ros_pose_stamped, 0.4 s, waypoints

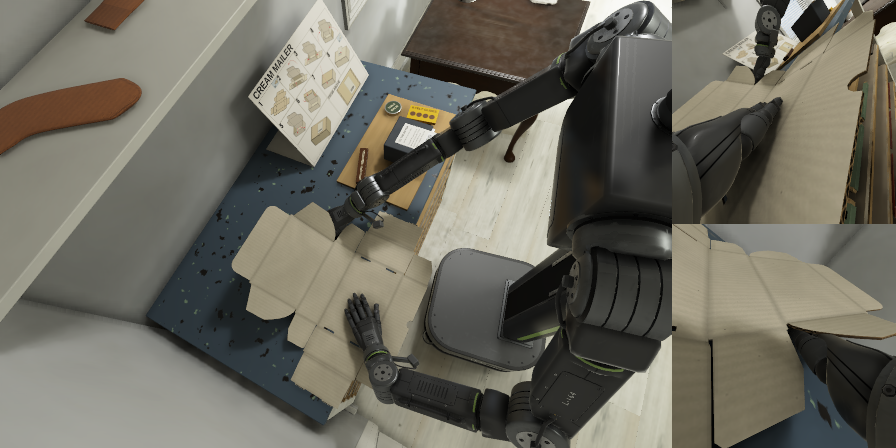R 570 60 785, 20 16 -97, 76 60 26, 25, tips 47 87 62, 22 120 81, 3 129 86, -15 122 82, -33 104 71. L 395 280 762, 19 -23 -96, -59 75 -29, 27, tips 47 -87 63, 22 -123 79, 3 -132 82, -16 -123 79, -33 -103 72. Base. Camera 312 391 1759, 25 -34 -91, -94 -31 -14
right_pose: {position: {x: 0.5699, y: 0.0603, z: 0.7850}, orientation: {x: 0.431, y: 0.893, z: 0.118, w: 0.056}}
right_gripper: {position: 0.0247}
right_thumb: {thumb_x: 0.0470, thumb_y: 0.0872, thumb_z: 0.0624}
right_index: {index_x: 0.0223, index_y: 0.1201, index_z: 0.0814}
right_middle: {middle_x: 0.0035, middle_y: 0.1290, middle_z: 0.0856}
right_ring: {ring_x: -0.0151, ring_y: 0.1218, ring_z: 0.0822}
right_little: {little_x: -0.0335, little_y: 0.1037, little_z: 0.0710}
left_pose: {position: {x: 0.3950, y: 0.2802, z: 0.7621}, orientation: {x: -0.322, y: 0.935, z: -0.140, w: 0.051}}
left_gripper: {position: 0.0275}
left_thumb: {thumb_x: 0.0466, thumb_y: -0.0872, thumb_z: 0.0628}
left_index: {index_x: 0.0218, index_y: -0.1227, index_z: 0.0785}
left_middle: {middle_x: 0.0035, middle_y: -0.1319, middle_z: 0.0817}
left_ring: {ring_x: -0.0157, ring_y: -0.1231, ring_z: 0.0789}
left_little: {little_x: -0.0331, little_y: -0.1027, little_z: 0.0717}
base: {forward: 0.0000, left: 0.0000, turn_left: 0.000}

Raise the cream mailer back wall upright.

right_pose: {position: {x: 0.5868, y: 0.0623, z: 0.8059}, orientation: {x: 0.350, y: 0.932, z: 0.085, w: 0.034}}
right_gripper: {position: 0.0249}
right_thumb: {thumb_x: 0.0467, thumb_y: 0.0876, thumb_z: 0.0629}
right_index: {index_x: 0.0223, index_y: 0.1201, index_z: 0.0813}
right_middle: {middle_x: 0.0039, middle_y: 0.1286, middle_z: 0.0864}
right_ring: {ring_x: -0.0151, ring_y: 0.1219, ring_z: 0.0822}
left_pose: {position: {x: 0.3928, y: 0.2810, z: 0.7539}, orientation: {x: -0.324, y: 0.937, z: -0.124, w: 0.042}}
left_gripper: {position: 0.0118}
left_thumb: {thumb_x: 0.0468, thumb_y: -0.0875, thumb_z: 0.0630}
left_index: {index_x: 0.0237, index_y: -0.1151, index_z: 0.0873}
left_middle: {middle_x: 0.0014, middle_y: -0.1216, middle_z: 0.0931}
left_ring: {ring_x: -0.0147, ring_y: -0.1171, ring_z: 0.0859}
left_little: {little_x: -0.0338, little_y: -0.1035, little_z: 0.0719}
base: {forward: -0.0002, left: -0.0001, turn_left: 0.000}
